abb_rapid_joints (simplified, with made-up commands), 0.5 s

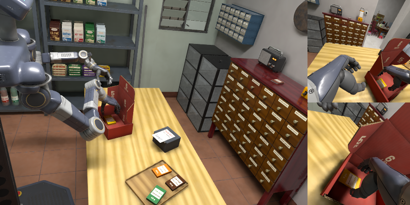R joints 3 47 -70 84 10 -85 67, 504 55 891, 0 0 -100, 100 0 0, 66, tips 15 6 124, 21 87 126, 4 87 125, -12 87 121, -27 89 109. L joints 71 63 -83 80 112 -55 1, 536 236 999, -10 -76 -64, -99 13 0, 45, tips 15 -17 124, 21 -76 125, 4 -77 125, -13 -77 122, -27 -79 109. Torso joints 621. Base. Camera 23 -1070 1727, 50 70 -51, 85 -50 15
T_ROB_R: MoveAbsJ [3.1,47.2,-70.1,83.9,10.2,-85.4,66.9], v10, fine, tool0;
T_ROB_R: g_MoveTo 66.5;
T_ROB_R: Set_thumb [15.0,6.0,124.4];
T_ROB_R: Set_index [20.9,87.4,125.6];
T_ROB_R: Set_middle [3.6,87.5,125.3];
T_ROB_R: Set_ring [-12.0,87.3,121.4];
T_ROB_R: Set_little [-27.1,88.9,109.3];
T_ROB_L: MoveAbsJ [71.2,63.3,-83.1,80.1,112.1,-54.5,0.7], v10, fine, tool0;
T_ROB_L: g_MoveTo 44.6;
T_ROB_L: Set_thumb [14.7,-17.2,124.1];
T_ROB_L: Set_index [20.8,-76.5,125.2];
T_ROB_L: Set_middle [4.1,-77.1,125.1];
T_ROB_L: Set_ring [-12.6,-77.0,121.6];
T_ROB_L: Set_little [-27.3,-79.1,109.2];
Set_torso [621.0];
Set_base [0.0,0.0,0.0];

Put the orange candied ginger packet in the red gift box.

T_ROB_R: MoveAbsJ [19.8,44.1,-72.5,105.6,11.9,-96.5,59.5], v300, fine, tool0;
T_ROB_R: g_MoveTo 66.7;
T_ROB_R: Set_thumb [15.2,6.5,124.4];
T_ROB_R: Set_index [20.9,87.6,125.6];
T_ROB_R: Set_middle [3.6,87.7,125.3];
T_ROB_R: Set_ring [-12.1,87.4,121.4];
T_ROB_R: Set_little [-27.3,89.0,109.5];
T_ROB_L: MoveAbsJ [71.1,63.4,-83.1,80.1,112.1,-54.5,0.8], v10, fine, tool0;
T_ROB_L: g_MoveTo 44.9;
T_ROB_L: Set_thumb [14.8,-17.2,124.1];
T_ROB_L: Set_index [20.7,-76.3,125.2];
T_ROB_L: Set_little [-27.4,-79.2,109.2];
Set_base [0.0,0.3,0.0];
